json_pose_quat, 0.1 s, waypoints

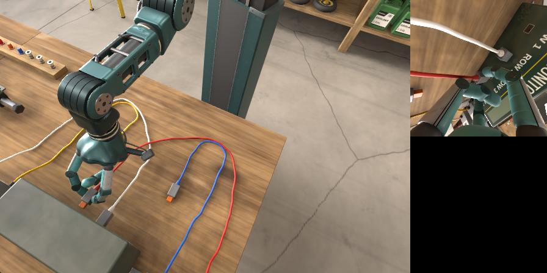R 596 150 925, 62 19 -76, 74 19 65, 26, tips 0 29 106, 15 9 150, -15 9 150. Base. Camera 582 430 1455, -43 -32 -84, -67 74 6
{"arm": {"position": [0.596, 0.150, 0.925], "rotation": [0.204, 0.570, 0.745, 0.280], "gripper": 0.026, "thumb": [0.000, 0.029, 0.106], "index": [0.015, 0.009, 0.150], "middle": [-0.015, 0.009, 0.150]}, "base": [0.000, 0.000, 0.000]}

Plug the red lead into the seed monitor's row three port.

{"arm": {"position": [0.601, 0.152, 0.924], "rotation": [0.203, 0.570, 0.745, 0.280], "gripper": 0.011, "thumb": [0.000, 0.029, 0.105], "index": [-0.010, -0.005, 0.132], "middle": [0.010, -0.005, 0.132]}, "base": [0.000, 0.000, 0.001]}
